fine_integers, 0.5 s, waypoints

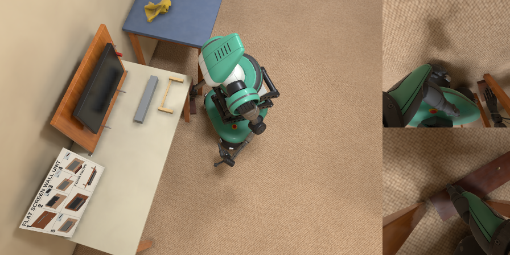R 316 -233 98, 6 67 -74, 21 -73 -65, 28, tips 55 104 74, 26 143 97, 3 151 105, -17 145 97, -40 123 85. L 272 263 279, -6 -96 -27, 10 -27 96, 96, tips 15 12 123, 21 -106 124, 4 -106 125, -13 -106 122, -28 -104 102. Base. Camera 676 751 2302, -12 -34 -93, -93 37 -2
31560,-23327,9831,-24023,-2276,-1653,2836,5547,10366,7440,2646,14323,9664,283,15081,10479,-1726,14503,9714,-3972,12304,8468,27165,26343,27946,18430,494,-1315,9600,1528,1211,12297,2105,-10578,12419,393,-10630,12533,-1270,-10639,12155,-2835,-10449,10217,0,0,0

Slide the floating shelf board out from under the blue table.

31484,-23202,9806,-23989,-2213,-1775,2782,5494,10437,7464,2667,14313,9669,358,14983,10561,-1720,14517,9699,-4048,12328,8447,27167,26341,27951,18403,495,-1300,9600,1557,1255,12330,2099,-10538,12442,399,-10625,12526,-1264,-10575,12152,-2841,-10463,10230,-33,43,2
